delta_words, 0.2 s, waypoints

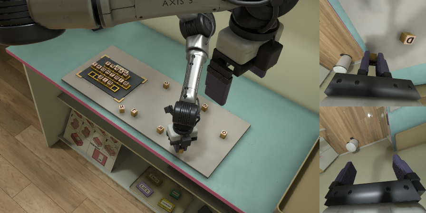R 152 394 430, 0 100 0, 74 0 67, 94. L 133 1018 749, 0 100 0, 96 0 28, 19. Base. Camera 1082, 4 74 68, 100 -6 0

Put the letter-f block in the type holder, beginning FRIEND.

R right 0 L left 10 up 23 away 12 cw 7 close 19
